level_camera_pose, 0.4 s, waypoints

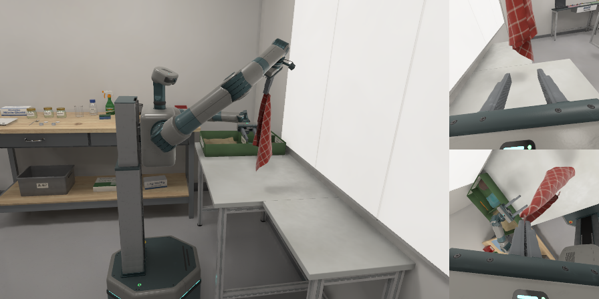R 228 204 1644, -11 84 53, -57 38 -73, 2. L 195 533 1859, 19 31 -93, -98 0 -20, 60. Base. Camera 1536, 1 31 95, 100 -4 0
R557551661489584553443538427002 L549633715519531407402500480060 B500500500

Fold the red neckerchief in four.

R558552660489582556420525446000
